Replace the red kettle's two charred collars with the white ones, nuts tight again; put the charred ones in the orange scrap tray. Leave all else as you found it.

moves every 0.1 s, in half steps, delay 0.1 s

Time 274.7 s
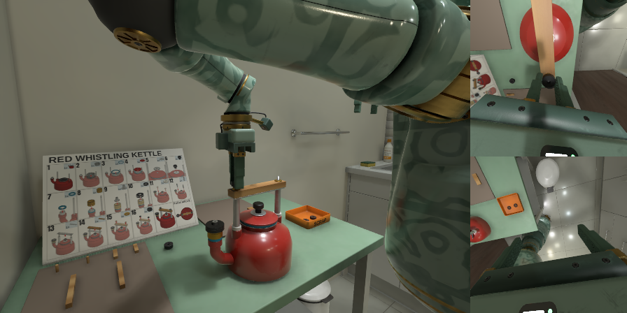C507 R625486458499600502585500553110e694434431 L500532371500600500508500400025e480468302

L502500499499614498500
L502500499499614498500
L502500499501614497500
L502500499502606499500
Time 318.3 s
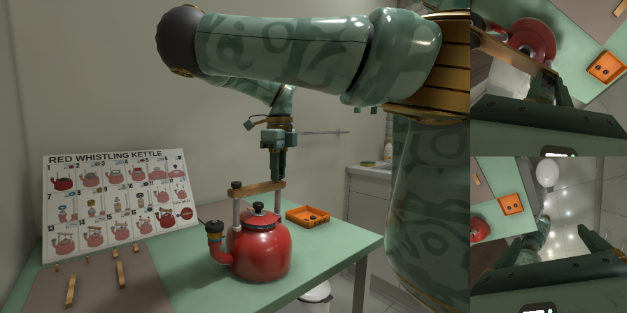C507 R625486458499600502585500553110e694435431 L529532391500600500577500563025e483466336

L499500498499614498500e504480499
L499500498500614500500
L499500496500614500500
L499500496499614498500
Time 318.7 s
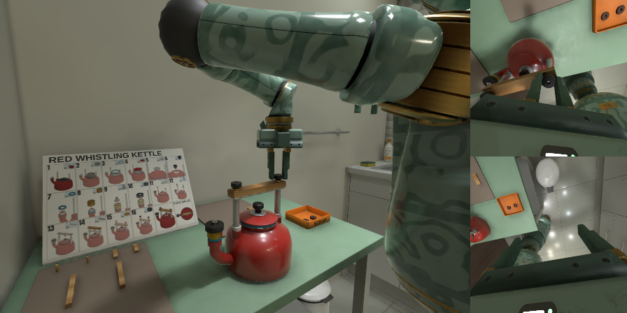C507 R625486458499600502585500553110e694435431 L529532391500600499599500485025e484462336

L499500498499614498500
L497502499499614498500
L497500499499616498500e503482497
L497500499499614498500
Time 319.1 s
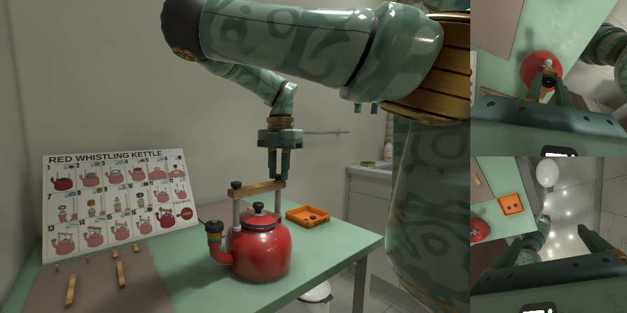C507 R626486458499600502585500553110e694435431 L529533391500600500556500417025e485459336

L497500499500614500500
L497502499500614500500
L497502499500614500500
L497500499499614498500
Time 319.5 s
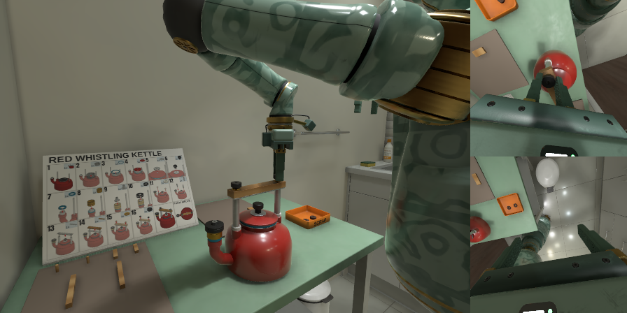C507 R625486458499600502585500553110e694435431 L529533391499600500476500403025e485457336

L497500499499614498500
L497502499500616500500e506482500
L497502499500616500500
L499502498500614500500
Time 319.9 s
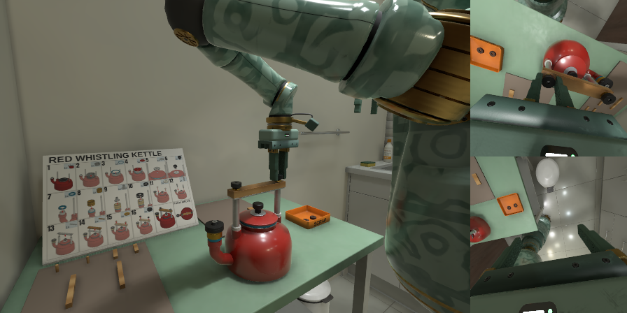C507 R625486458499600502585500553110e694435431 L529533391500600500412500452025e486454336

L500502500500606500500
L500502500499568498500
hold
hold
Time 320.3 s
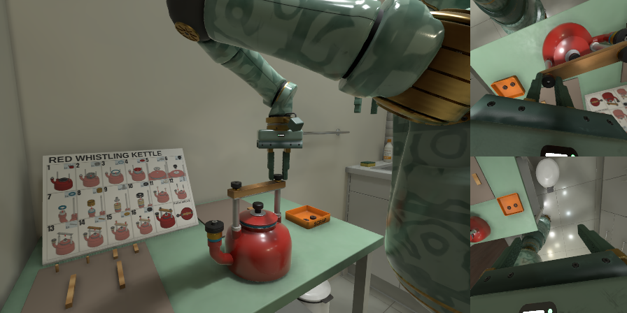C507 R625486458499600502585500553110e694435431 L529533391500600500400500502025e487453336

hold
L500500500500500500500
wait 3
L500500500500452500510
L500500500500406500508
L500500500501386502500
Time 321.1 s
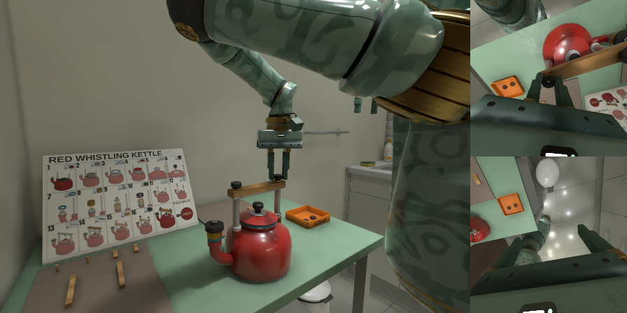C507 R625486458499600502585500553110e694435431 L529533391500600500402500480035e486454336

L499500498501386502500
L499500498500386500500
L501500497500386500500
L500500500500386500500
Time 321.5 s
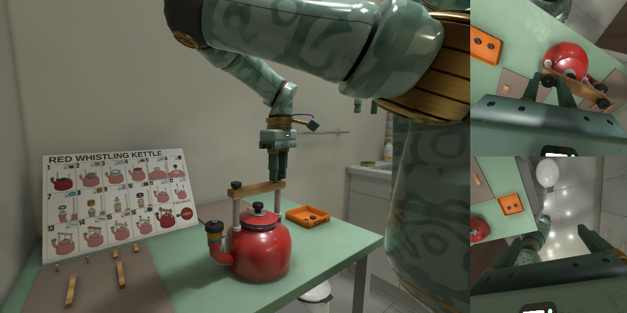C507 R625486458499600502585500553110e694435431 L528533390500600500449500414033e485457336

L500500500501386502500e498506501
L502500499501386502500
L502498499500386500500
L499498498500386500500
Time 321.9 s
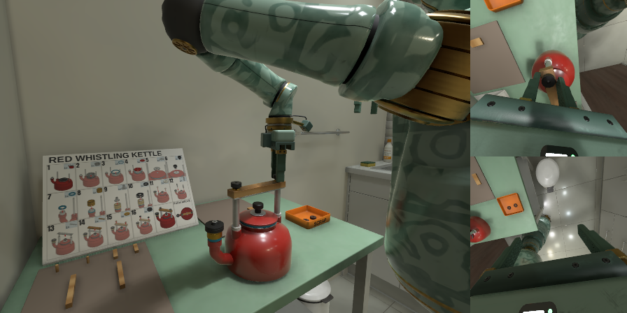C507 R625486458499600502585500553110e694435431 L529533391499600500529500404033e485459336

L499500498501386502500
L502500499501386502500
L502500499500386500500
L500500500500386500500e497508499
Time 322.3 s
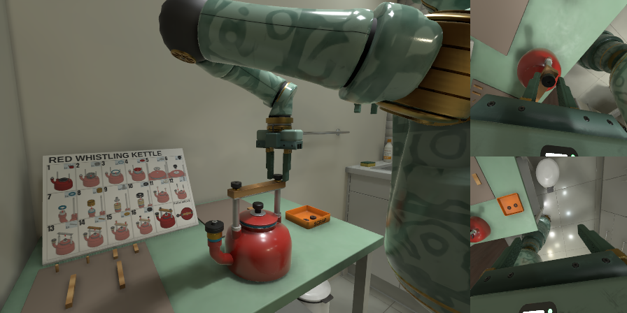C507 R625486458499600502585500553110e694435431 L529533391500600500590500457033e484463336

L500500500501386502500
L500498500501386502500
L501500497500386500500
L500500500500386500500
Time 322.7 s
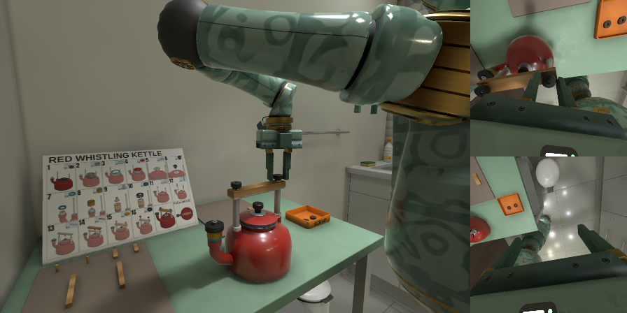C507 R625486458499600502585500553110e694435431 L529533391500600500593500538033e483465335

L499500498500386500500
L500498500501386502500
L502498499498386501500
L502500499500386500500
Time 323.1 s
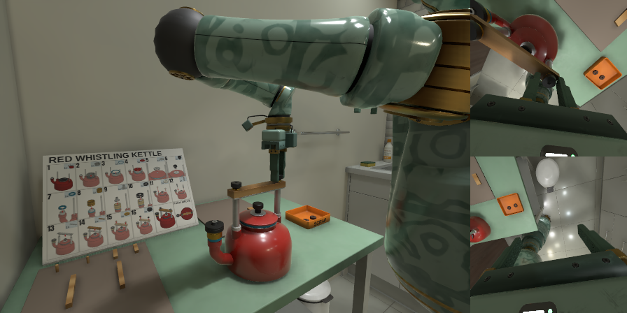C507 R625486458499600502585500553110e694435431 L529533391500600500535500594033e482469335

L500500500500384500496e497516499
L499500498501386502500
L500500500498394501496
L500500500500432500500
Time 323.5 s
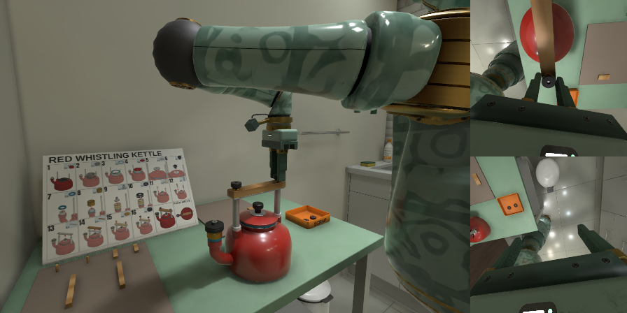C507 R625486458499600502585500553110e694435431 L529533391500600501454500589025e481473335

L502500499500474500496
hold
L499500498500500500496
L500500500500500500505
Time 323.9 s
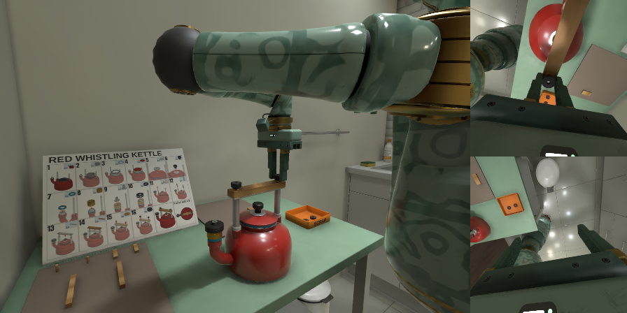C507 R625486458499600502585500553110e694435431 L529533391500600500437500577024e481474335

hold
hold
L500500500500548500490
L499500498500594500500
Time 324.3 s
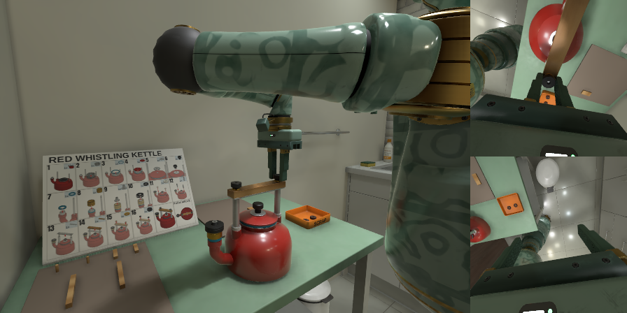C507 R625486458499600502585500553110e694435431 L529533391500600500446500584024e481473335

L501500497500614500500e502476499
L501500497500614500500
L501500497500614500500
L501500497499614498500
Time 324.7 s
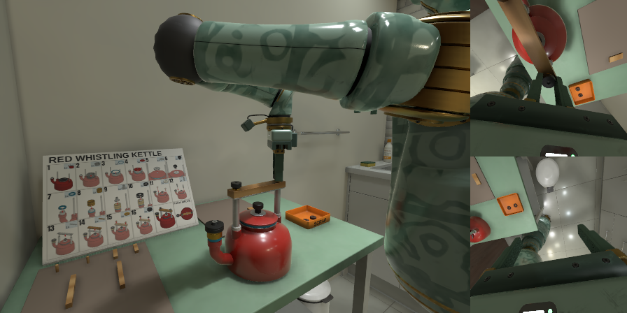C507 R625486458499600502585500553110e694435431 L529533391500600500526500596024e482469335

L501500497499614498500
L501500497500614500500e504478501
L499500498500614500500
L499500498500614500500
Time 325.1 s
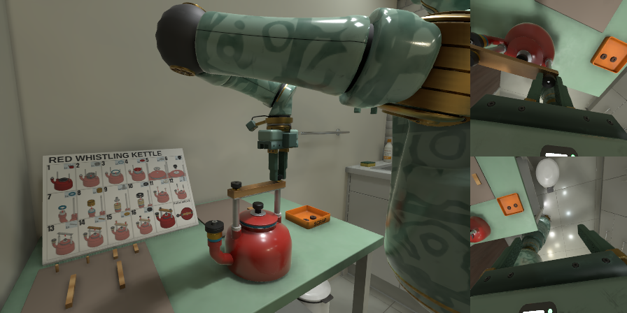C507 R625486458499600502585500553110e694435431 L529533391500600500589500546024e483465336

L499500498500614500500
L499500498499614498500
L499500498499616498500
L499500498499614498500
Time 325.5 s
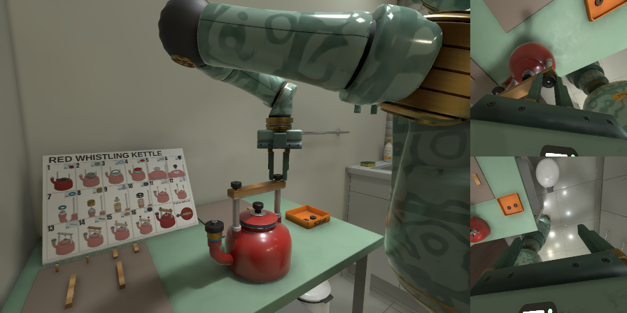C507 R625486458499600502585500553110e694435431 L529533391500600500594500465024e484462336

L499500498499614498500e504482499
L499500498499614498500
L499500498499614498500
L499500498499610498500
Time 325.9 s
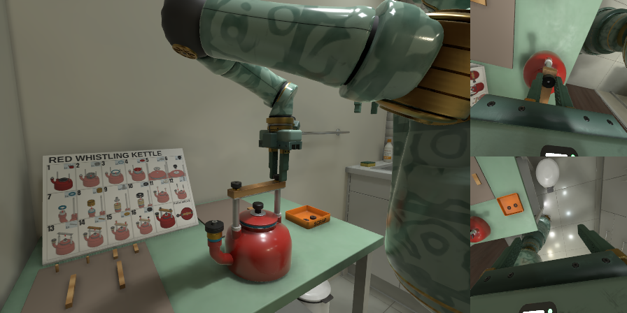C507 R625486458499600502585500553110e694435431 L529533391499600500537500407024e485459336

L499500498499590498500
L499500498499572498500
L499500498500560500500
L499500498500554500500
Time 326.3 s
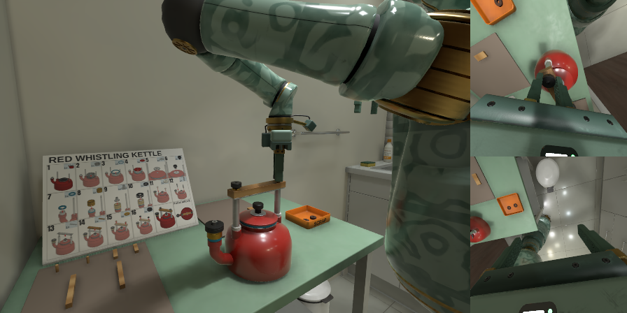C507 R625486458499600502585500553110e694435431 L529533391500600501481501402023e485458336

L499500498500542500500e504488501
L499500498500528500500
L499500498500520500500
L499500498500518500500
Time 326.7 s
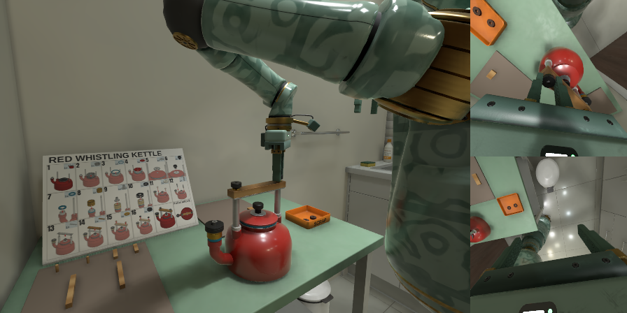C507 R625486458499600502585500553110e694435431 L529533391500600501458500409023e486456336

L499500498500520500500
L499500498500520500500
L499500498498518501500
L499500498498518501500
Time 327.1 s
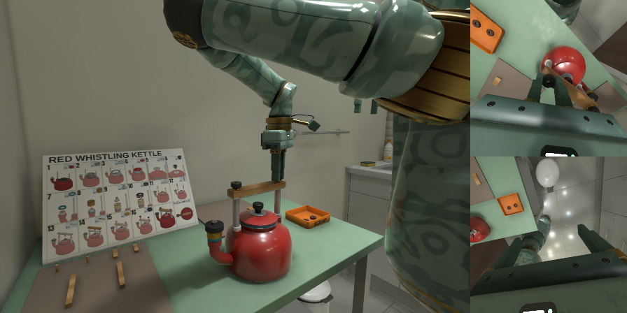C507 R625486458499600502585500553110e694435431 L529533391500600501448500415023e486456336

L499500498500520500500
L499500498500520500500
L499500498500520500500
L499500498500496500500
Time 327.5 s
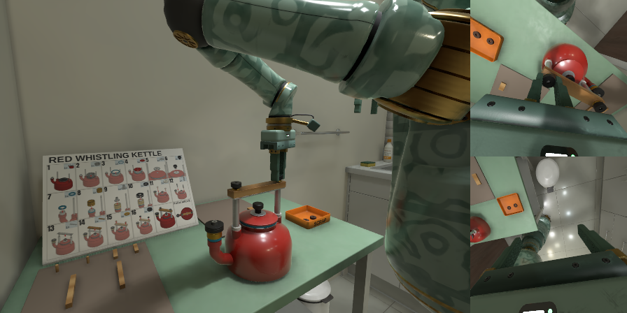C507 R625486458499600502585500553110e694435431 L529533391500600500436500423023e486456336

hold
hold
hold
hold
L500500500500498500515
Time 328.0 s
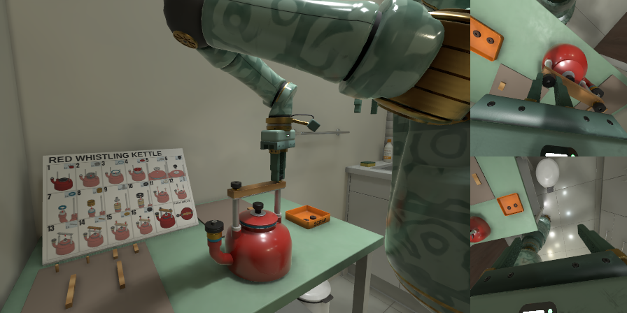C507 R625486458499600502585500553110e694435431 L529533391500600500439500421023e486456336

hold
hold
hold
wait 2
L499484498
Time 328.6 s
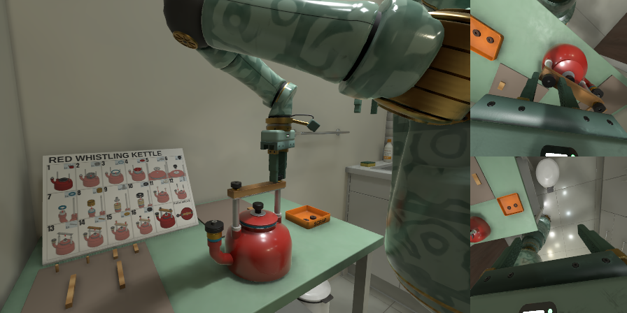C507 R625486458499600502585500553110e694435431 L529533391500600500440500420038e486456336

L499468498
L502442499
L501422504
L500416519
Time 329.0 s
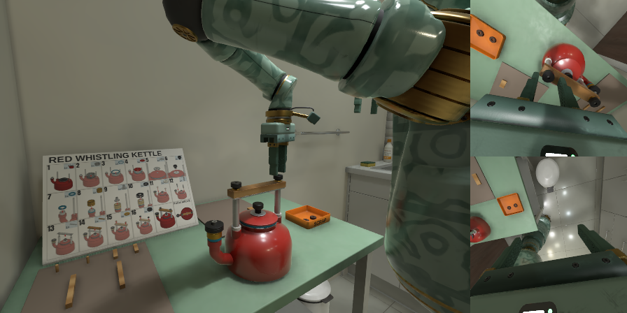C507 R625486458499600502585500553110e694435431 L528526391500600501440500420038e486453334

L500424540500500500540
L501450567500500500540
L500474586500500500540
L500492592500500500533
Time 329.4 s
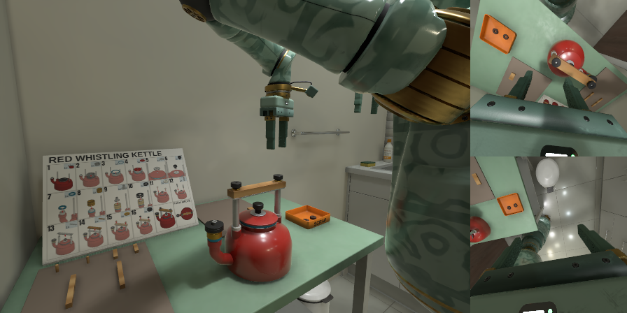C507 R625486458499600502585500553110e694435431 L529511401500600501440501420087e492445341

L499498589
L499500568
L500502544
L500502521
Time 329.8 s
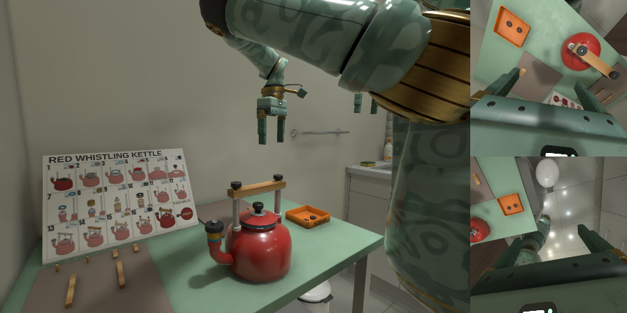C507 R625486458499600502585500553110e694435431 L528510417500600500440500420110e498446352

hold
hold
hold
hold
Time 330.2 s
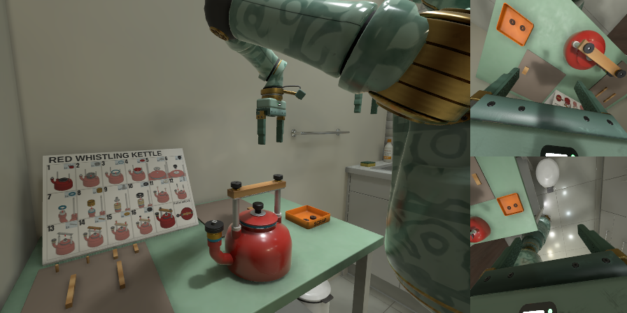C507 R625486458499600502585500553110e694435431 L529510419500600501440500420110e498446353

hold
hold
hold
hold
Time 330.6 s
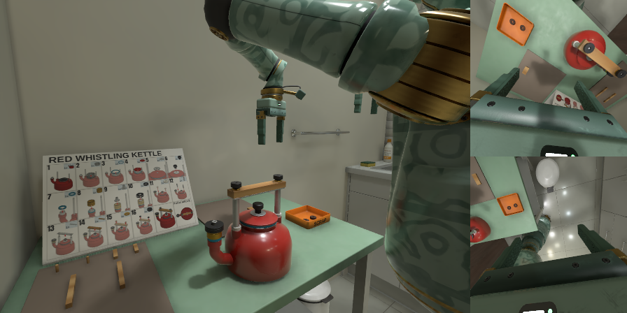C507 R625486458499600502585500553110e694435431 L529511419500600501440501420110e498446353

hold
hold
hold
hold
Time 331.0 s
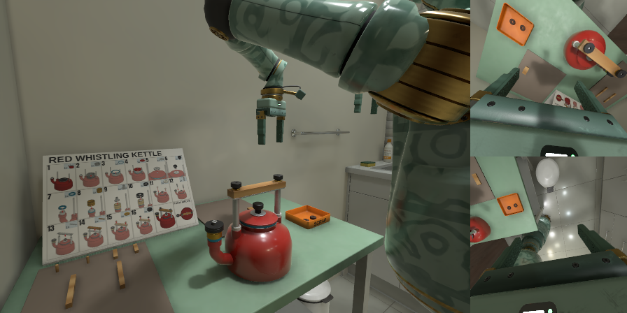C507 R625486458499600502585500553110e694435431 L529511419500600501440501420110e498446353

done
